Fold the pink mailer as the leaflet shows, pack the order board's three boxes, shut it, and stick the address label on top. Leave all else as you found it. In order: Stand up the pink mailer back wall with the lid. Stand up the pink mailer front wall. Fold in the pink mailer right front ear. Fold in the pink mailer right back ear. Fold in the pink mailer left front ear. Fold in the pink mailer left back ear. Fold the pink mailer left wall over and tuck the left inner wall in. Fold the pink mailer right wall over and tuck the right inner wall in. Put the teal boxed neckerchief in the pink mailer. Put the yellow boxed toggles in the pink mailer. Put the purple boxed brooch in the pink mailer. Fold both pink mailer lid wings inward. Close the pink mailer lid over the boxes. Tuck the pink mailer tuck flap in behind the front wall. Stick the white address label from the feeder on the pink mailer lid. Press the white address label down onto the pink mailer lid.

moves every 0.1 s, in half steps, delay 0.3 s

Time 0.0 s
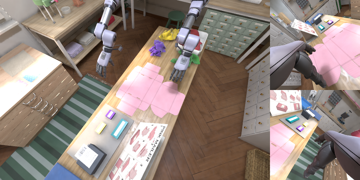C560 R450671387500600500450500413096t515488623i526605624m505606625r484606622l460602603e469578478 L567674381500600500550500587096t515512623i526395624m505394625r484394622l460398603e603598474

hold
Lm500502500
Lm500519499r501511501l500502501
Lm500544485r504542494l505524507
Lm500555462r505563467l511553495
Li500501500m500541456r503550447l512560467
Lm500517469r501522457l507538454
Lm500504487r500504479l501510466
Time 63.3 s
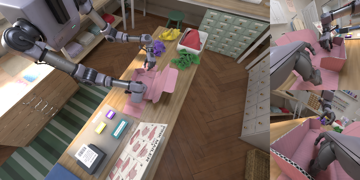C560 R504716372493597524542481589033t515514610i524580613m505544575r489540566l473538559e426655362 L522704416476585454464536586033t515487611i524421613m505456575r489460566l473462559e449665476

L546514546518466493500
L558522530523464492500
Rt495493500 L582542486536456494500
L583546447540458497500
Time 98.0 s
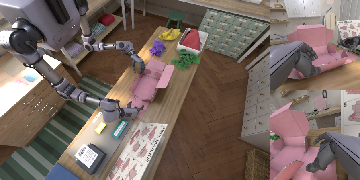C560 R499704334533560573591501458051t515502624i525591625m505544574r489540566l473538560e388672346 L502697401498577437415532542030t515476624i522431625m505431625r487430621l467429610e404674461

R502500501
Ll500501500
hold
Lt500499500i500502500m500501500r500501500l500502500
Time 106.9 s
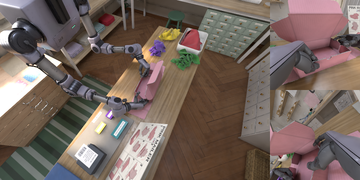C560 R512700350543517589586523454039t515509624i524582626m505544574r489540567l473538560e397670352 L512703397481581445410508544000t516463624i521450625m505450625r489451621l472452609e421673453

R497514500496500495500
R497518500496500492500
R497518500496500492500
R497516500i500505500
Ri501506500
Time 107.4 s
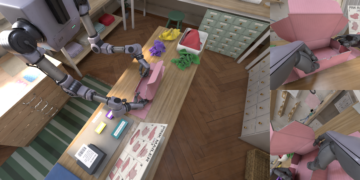C560 R512701350543517589587518454039t515509624i524582626m505544574r489540567l473538560e396670351 L512703397481581445410508544000t516463624i521450625m505450625r489451621l472452609e421673453

R497514500500500503500i501507500
hold
Ri501508500
hold
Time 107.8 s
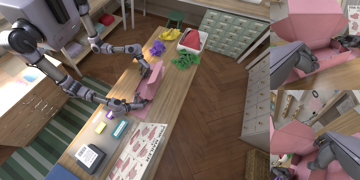C560 R512702350544517588587514454039t515509625i524581626m505544574r489540567l473538560e396670351 L512704397481581445410508544000t516463624i521450625m505450625r489451621l472452609e421673453

Ri501509499 Lt500487495i500504498r500499500
Lt500495499i500502500m500501500r500499500
R496514502t498500500i501509499 Lt500501500i500499500m500499500l500499500
hold
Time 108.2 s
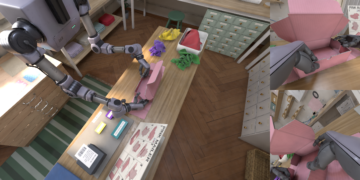C560 R512702350545517588587513453039t516509625i524582626m505544574r489540567l473538560e396670350 L512704397481581445410508544000t516463624i521450625m505450625r489451621l472452609e421673453

Rm500500501 Lt500501500m500499500r500499500l500498500
Lt500501500i500499501m500499500
Rt498501499 Lt500502500i500498501m500497500r500497500l499496501
Ri501509499 L499500502t500506500i501493500m500492500r499492500l498492500
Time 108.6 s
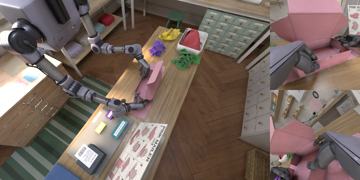C560 R512702350545517588587513453040t516508625i524583625m505544574r489540567l473538560e396670351 L512704396481582445410508544001t516465624i521448626m505449625r489450621l472451609e421673452

Ri501509500 Lt500509500i501490500m500489500r499487501l496483500
Lt499511500i501486499m500488500r499490500l495477499
Ri501509500 Lt499512500i501487499m500488500r499488500l498489500
Rt497500500 Lt499512500i501488499m500488500r499487500l498490500
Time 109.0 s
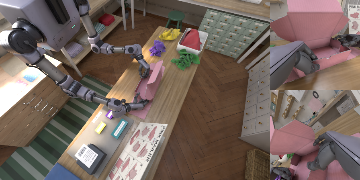C560 R512702350545517588588513453040t516509624i524583625m505543574r489540567l473538560e396670351 L512704397481582446410508544010t516468624i521444626m505443625r488444621l470445609e421673452

Lt500512500i501488500m500488501r499486501l498493500
Li501491500m500491501r499490500l498492500
Lt500504500
Lt500499500m500498500r500498500
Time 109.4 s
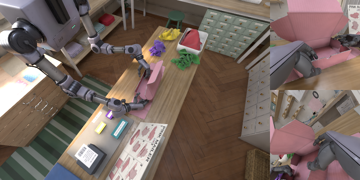C560 R512702350545517588588513453040t515509624i524584626m505544574r489540567l473538560e396670351 L512704397481582445410508544036t515481624i523430625m505430625r487430621l467428609e421673452

Rt498500501
Lt500498500
Ri501508499 L499496502
Rt498499500i500505500 L502466504
Rt500505500i500495500m500500499r500500498l500500499 L502430507
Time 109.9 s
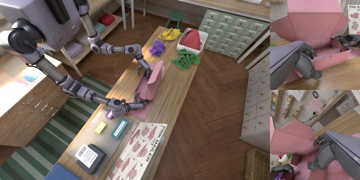C560 R512702350545517588588513453040t515509624i524584626m505544574r489540567l473538560e396670351 L512704397481582445410508544051t515487624i523421625m505421625r486420622l465420609e421673452

Rt500512499i499487499m500500497r500500497l500500497 L502414504
Rt501516498i499484498r500500497 L496420495500502500500
Rt500510499i500492499m500500497r500500497 L492448484497512490500
Rt499500500i500499500m500500497r500500497l500500498 L489476475494522481500
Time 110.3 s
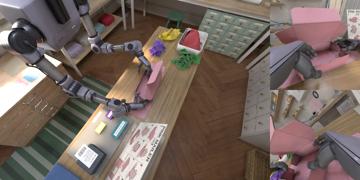C560 R512702350545517588587513453037t516510625i524580626m505544574r489540565l473538559e396670350 L513694397481582445410508543051t515486624i523421625m505421625r486420622l465420609e422673452

Rt499494501i501504501m500500497r500500497l500500498 L487494473495526476500
Rt499492501i501505501m500500497r500500497l500500498 L488496472493528475500
Rt498492500i500505500m500500497r500501498l500501498 L490494473493530475500
Rt498493500m500500499r500501500l500501499 L489496475493528475500
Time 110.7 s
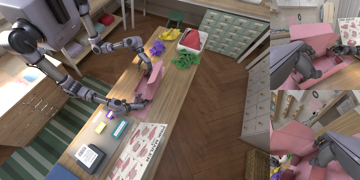C560 R513702350544517588587513453024t517521624i523575625m505544569r489540561l473538556e397670350 L511684392484582446418520554051t515486624i523421625m505421625r486420622l465420609e423672448

Rt497494500i500505500m500500501r500501502l500500501 L489496475493526475500
Rt497494500m500500503r500500503l500500502 L488494472493528475500
Rm500500503l500500503 L490494473493528475500
Ri501505500m500500503r500499502l500500502 L492494474495528476500
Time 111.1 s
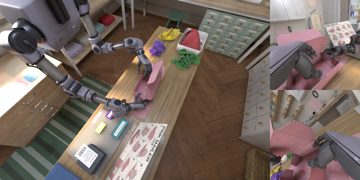C560 R512702350544517588587513453030t518516624i523577625m505544567r488541560l473539554e397670350 L510683387487582445435535567051t515486624i523421625m505421625r486420622l465420609e425672448

L490496473495528476500
Rm500500502r500500502l500499501 L488494472493528475500
L490494473493528475500
Rl500500501 L490496476494526478500
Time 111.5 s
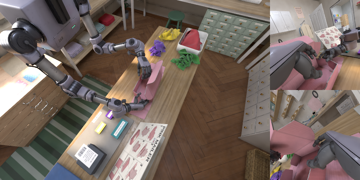C560 R512702350544517588587514453032t519514625i523579625m505544571r489540563l473538557e397670350 L508682381491582444458548577051t515486624i523421625m505421625r486420622l465420609e427671447

Rt496496500m500500501 L493496485496518485500
L495500496
Rr500500501
hold
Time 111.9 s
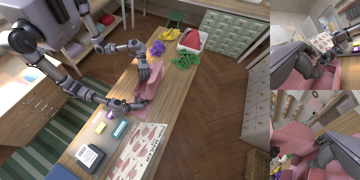C560 R512702350544517588587514453033t519513625i523579625m505544572r489541564l473538558e397670350 L506681374494581441483557580051t515486624i523421625m505421625r486420622l465420609e431670445

hold
hold
Rl500500501
L496502505
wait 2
L499500502
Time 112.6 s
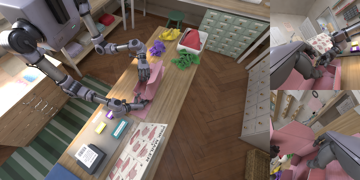C560 R512702350544517588587514453033t518513625i523579625m505543573r489541565l473538559e397670350 L506680374494581441484557581051t515486624i523421625m505421625r486420622l465420609e432669445

hold
R494516505500500500500t497508499i500494500
R496518505496498495500t497513499i499488499m500500498r500500498l500500498
R499518502494498491500t498518497i499483497m500500497r500500497
R499518502495500489500t498510498i499489498m500500497l500500498
R498518503496500492500t499501500i500497500m500500497r500500497l500500498
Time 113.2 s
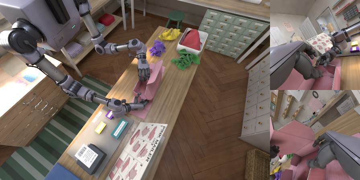C560 R512702350545517588588512453027t519518624i523576625m505544573r489541565l473538559e397670350 L506680375494581441484557581051t515486624i523421625m505421625r486420622l465420609e432669445

R496516502496500495500t498494501i500502501m500500497r500500497l500500498
Rt498492502i500504501m500500497l500500498
R495514504502500501500t498491501i501505501r500501498l500500498
R494514505t498491501r500501500l500501499
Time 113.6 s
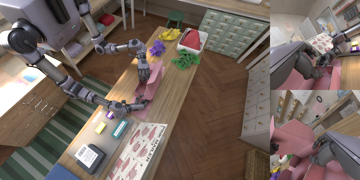C560 R514703349546517587588502453012t517529623i522568624m505544569r489541561l473538556e398669348 L506680375494581441484557581051t515486624i523421625m505421625r486420622l465420609e432669445

Rt497491501i500505501m500500502r500500501
Ri501505501m500500503r500499503l500500502
Rm500500504r500499503
Rt497492500i501505500l500499502
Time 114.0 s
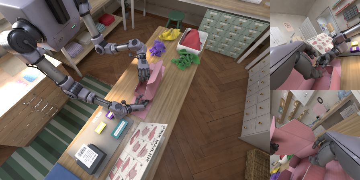C560 R514703349546516587588501453016t519526623i523570625m505544567r488541559l473539554e399669347 L506680374494581441484557581051t515486624i523421625m505421625r486420622l465420609e432669445

Rm500500502r500500502l500500502
Rm500500502l500500502
Rt496492501
Rm500500502r500500501
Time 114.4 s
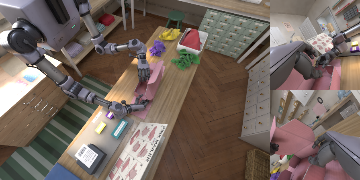C560 R514703348546516587588501453018t519524623i523571625m505543570r489540563l473538557e399669347 L506680375494581441484557581051t515486624i523421625m505421625r486420622l465420609e432669445

hold
hold
Rm500501502r500500501 L534506505
L574506504
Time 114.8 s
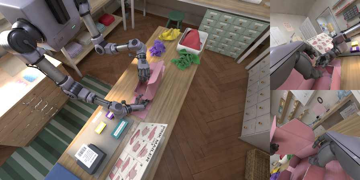C560 R514703348546516587588501453019t519524624i523571625m505543571r489540564l473538558e399669347 L506680375494581441484557581051t515486624i523421625m505421625r486420622l465420609e432669445

Ri500504501 L605482495
L615460482
L608478470
L595512465
